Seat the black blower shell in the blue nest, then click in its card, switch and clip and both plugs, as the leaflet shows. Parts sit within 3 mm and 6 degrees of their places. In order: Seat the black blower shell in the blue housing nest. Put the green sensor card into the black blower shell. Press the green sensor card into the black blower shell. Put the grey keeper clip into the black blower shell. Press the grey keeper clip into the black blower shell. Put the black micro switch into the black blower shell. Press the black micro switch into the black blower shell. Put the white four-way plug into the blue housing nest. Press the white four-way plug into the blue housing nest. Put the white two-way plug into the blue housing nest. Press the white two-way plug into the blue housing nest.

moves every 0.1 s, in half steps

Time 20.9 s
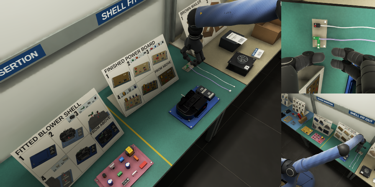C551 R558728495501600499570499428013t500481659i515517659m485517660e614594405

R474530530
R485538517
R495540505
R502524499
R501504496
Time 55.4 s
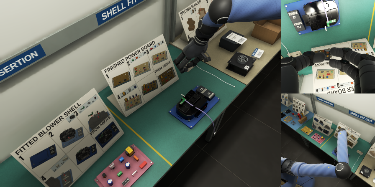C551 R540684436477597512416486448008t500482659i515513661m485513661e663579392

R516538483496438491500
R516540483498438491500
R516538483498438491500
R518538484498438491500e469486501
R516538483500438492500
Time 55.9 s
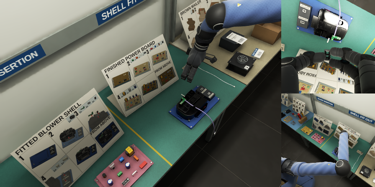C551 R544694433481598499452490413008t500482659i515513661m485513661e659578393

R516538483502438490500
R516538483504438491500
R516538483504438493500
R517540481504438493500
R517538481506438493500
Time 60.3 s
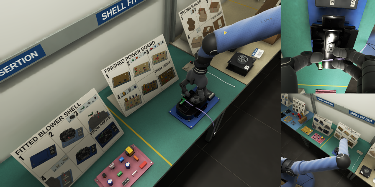C551 R548727424484597484570500428020t500478659i515520660m485520660e646580397

R482494500479500522500t500501500
R488494497486500515500t500501500
hold
hold
R501496496
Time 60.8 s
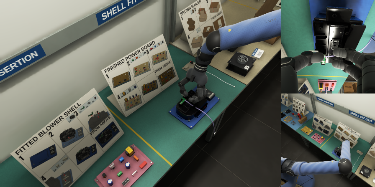C551 R546727424475594476570500428019t500479659i515520660m485520660e654587399

hold
hold
hold
R503498497
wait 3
R500504498
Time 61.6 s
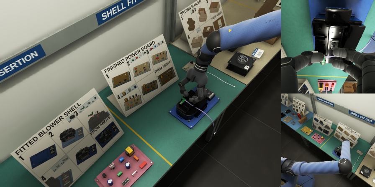C551 R546727424475594476570500428018t500479659i515520660m485520660e654588399

R498510500
R498510500
R498506498
R500508498
R500510498i500500502
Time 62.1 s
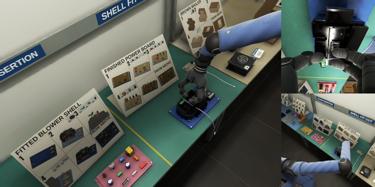C551 R546729424476594476570500428018t500479659i515519658m485520660e653589400

R500512498i500501503
R500516498i500501504
Ri500502505
Ri500503506
Rt500498502i500503506
hold
R502512498t500497502i500505507m500501500
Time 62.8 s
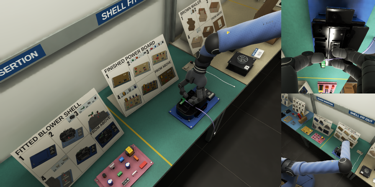C551 R546730424476594477570500428016t500480657i515518657m485520660e652589400

R502502498t500496502i500506507
R500490498i500507507
R500480498t500497502i500507507
R505472497t500499500i500507505
R519466504502494500500t500501499
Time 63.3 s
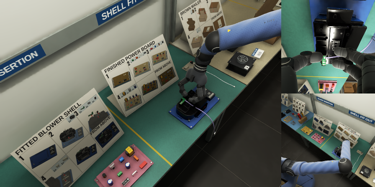C551 R546728425476594476570500428023t500476660i515523664m485521660e654587399

R533464518502488498500i500498497
R541472534503478497500i500496495
R546480550505468495500t500501500
R543490563505462495500i500498498
R539494571507462495500
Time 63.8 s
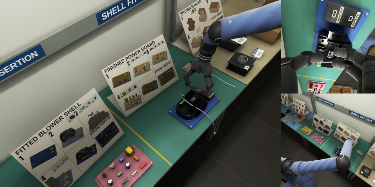C551 R555721434483595475582500443021t500478658i515521660m485521660e648578395

R539500573507462495500
R541500571509464496500
R539500571509464498500
R539498572509462498500
R541500573509462498500
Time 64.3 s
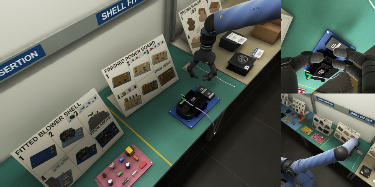C551 R566722454494597477597500474021t500478659i515521660m485521660e630573394

R539500573511464498500
R535500572510464500500
R529502572510462500500
R516506571510462500500
R501508574510464500500
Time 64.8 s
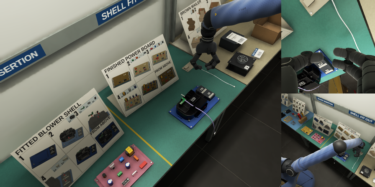C551 R574723476502599484599500513021t500478659i515521660m485521660e615575395

R491512576512464503500
R483516576512464503500
R479516575510462502500
R477514575509462504500
R479516575511464507500
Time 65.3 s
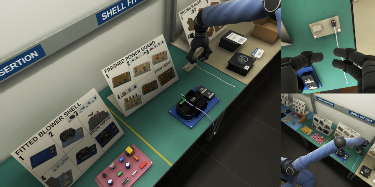C551 R570727495504600492590500543021t500478659i515521660m485521660e600586400

R481518574511464507500
R483522566509464506500
R486528554509468506500
R493540531507478506500
R498542508
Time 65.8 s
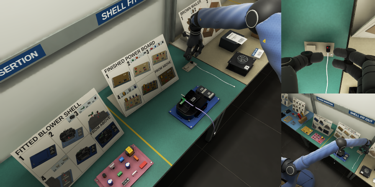C551 R565735513502600499573500569021t500478659i515521660m485521660e594601404

R500526498503498503500
R499506496
hold
R501496496
R503500497
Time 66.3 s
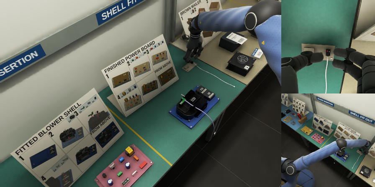C551 R565740513500600500571500571021t500478659i515521660m485521660e595603405

R503514495
R504526491500502502500
R504526493
R503518495500502500500
R501506496
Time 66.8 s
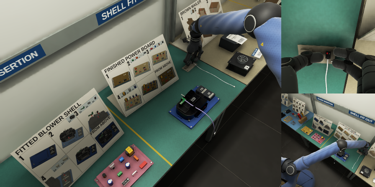C551 R565745513499600500571500570021t500478659i515521660m485521660e595606406

hold
hold
hold
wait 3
R501494496
hold
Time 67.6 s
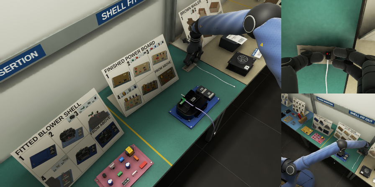C551 R565746512500600500572500570021t500478659i515521660m485521660e595606406

hold
hold
R498496498t500504500i500495500m500495500
R498494498
R500494498t500504500i500495500m500495500
Rt500504500i500495500m500495500
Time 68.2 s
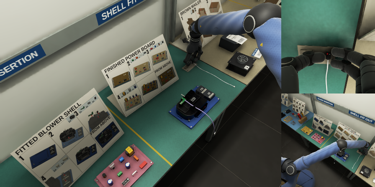C551 R565746513500600500572500570011t500482659i515516660m485516660e595606406

Ri500495500m500495500
Rt500503500i500495500m500495500
Rt500504500i500495500m500495500
Rt500501499i500499499m500499499
Rt500503497i500497497m500497497
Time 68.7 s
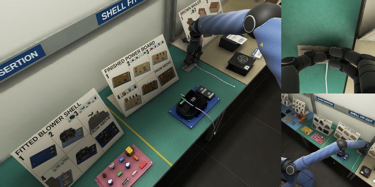C551 R565746513500600500572500570006t500484660i515512661m485512661e595606406

Rt500506495i500495496m500495496
hold
R501490496t500507496i500494497m500494497
R501482496
R501464494
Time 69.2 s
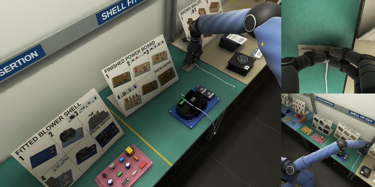C551 R565744513500600500572500570006t500484658i515512660m485512660e595605406

R505446489
R514432466
R527428445
R534426432
R535426426
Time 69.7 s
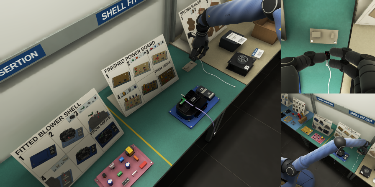C551 R570729503499600501572500570006t500484658i515512660m485512660e601585399

R536428422
R537430420
R537430420
R537430420
R537430420
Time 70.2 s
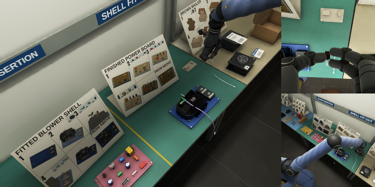C551 R581709481499600501572500569006t500484658i515512660m485512660e610561385

R539432421
R539436419
R540440415
R543446411e547448449
R545452410e576458456
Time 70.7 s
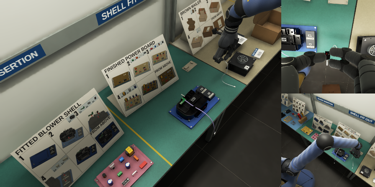C551 R592694460499600501572500569006t500484658i515512660m485512660e621541368

R547456410e597468461
R546458408e606476459
R546458408e608484459
R546458408e608490457
R546458408e609496455
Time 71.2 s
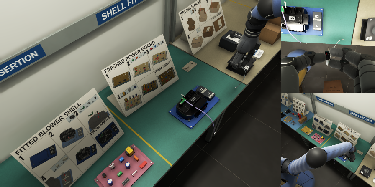C551 R605684436499600501572500569006t500484658i515512660m485512660e651533353

R543464409e610506460
R532500421e612538495
R521544437e612574538
R504578464e582590572
R491592488e533578581
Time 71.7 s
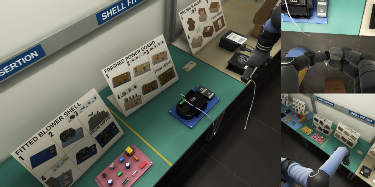C551 R611692421499600501572500569006t500484658i515512660m485512660e681544353

R480596499
R473596502
R460584513
R443570532
R430550547
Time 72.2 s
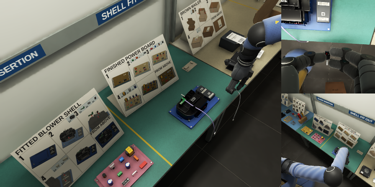C551 R602713425500600500572500569006t500484658i515512660m485512660e674560374

R420536555
R416524555
R413522550
R406516534
R400508514
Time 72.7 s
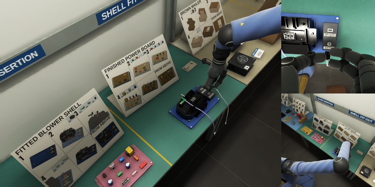C551 R576722439500600499572500569006t500484658i515512660m485512660e656571390

R397498493
R397494476
R400494469
R407498468
R434514477
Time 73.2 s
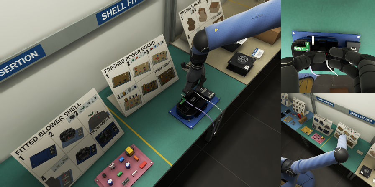C551 R550723433501600500572499569006t500484658i515512660m485512660e636573394

R468530489
R493528496
R503512497
hold
R501496496
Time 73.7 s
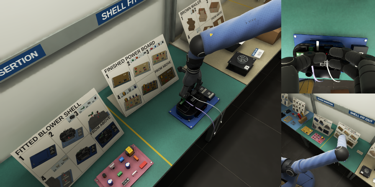C551 R548728432500600500572500569006t500484658i515512660m485512660e632576396

hold
hold
hold
hold
hold
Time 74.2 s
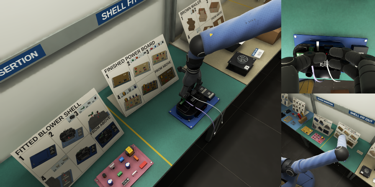C551 R548728432500600500572500569006t500484658i515512660m485512660e632576396

hold
hold
hold
R500502498
R500508500
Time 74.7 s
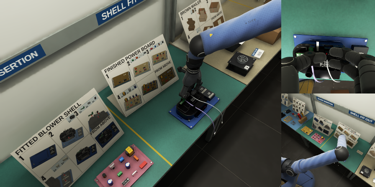C551 R548729432500600500572500569006t500484658i515512660m485512660e632576397

R500510500
R498506498
R499502496
R501498496
hold
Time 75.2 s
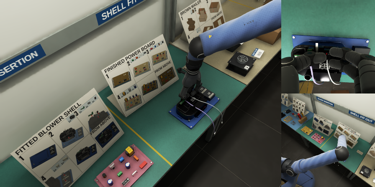C551 R548731432500600500572500569006t500484658i515512660m485512660e631577397

hold
hold
Rt500504498i500496498m500496498
Rt500501500i500499500m500499500
Rt500499500i500501500m500501500
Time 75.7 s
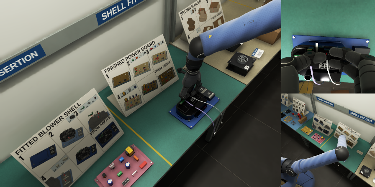C551 R548731432499600500572500569006t500484659i515512660m485512660e631578397

Rt500497500i500503500m500503500
Rt500496500i500504500m500504500
Rt500496500i500504500
hold
Rt500497501m500501500
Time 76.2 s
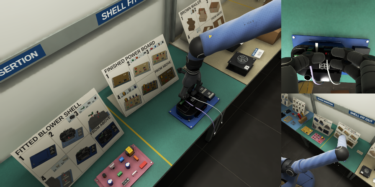C551 R548731432499600500572500569013t500481658i515516660m485516660e631578397

hold
Rt500497501
R500494498
R500486498
R501480496
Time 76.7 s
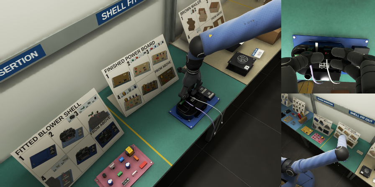C551 R548729432499600500572500569016t500478658i515517660m485516660e631577397

R501484496t500502500i500501500m500501500
hold
hold
Rt500501500
Rt500501500
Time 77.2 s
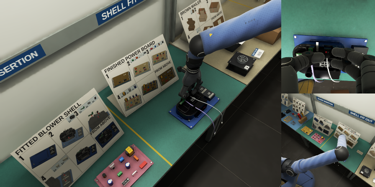C551 R548728432500600500572500569015t500480658i515517660m485517660e631576396

R500496498503500503500t500505500i500495500m500495500
R498494498510500510500
R497492497519500517500t500504500i500495500m500495500
R494492499522500521500t500504500i500495500m500495500
R494492499524500522500i500495500m500495500
